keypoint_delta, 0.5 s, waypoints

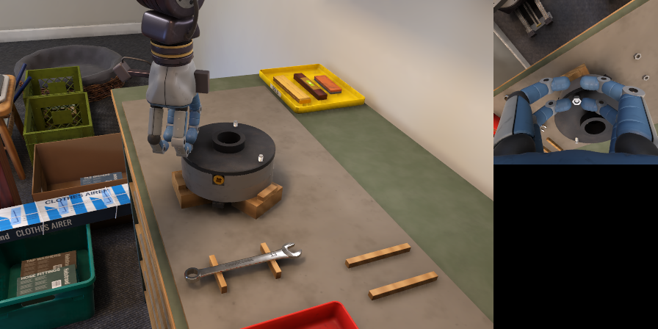R -97 375 598, 0 100 0, 13 0 99, 13, tips 19 -15 131, 18 14 131, -18 15 131, -18 -15 131. Base. Camera 483, 2 56 83, 100 -4 0

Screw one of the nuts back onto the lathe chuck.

R508500483527501518472500484t500503500i500499500m500499500r500501500 B500500500
